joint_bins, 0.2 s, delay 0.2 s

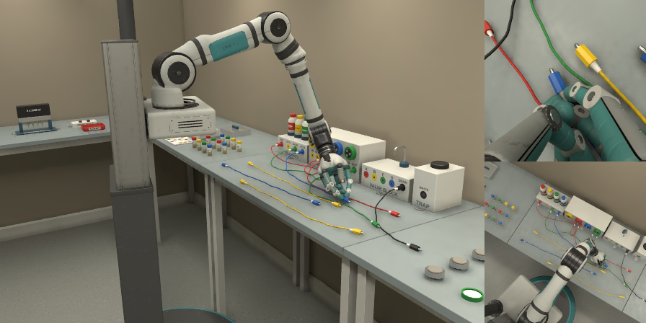R joints -7 64 95 -66 45 -31, 593 -100 20, 6 -64 -77, -8 76 -64, 20, tips 0 30 92, 10 -2 148, -3 -8 129, 7 -13 111, -9 -2 147. Torso joints 767. Base. Camera -125 -1477 578, 25 93 -27, 96 -27 -3

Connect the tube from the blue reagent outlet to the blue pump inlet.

128 128 128 128 128 128 38 128 128 128 126 128 127 128 128 128 128 128 128 130 128 128 128 128 128 128
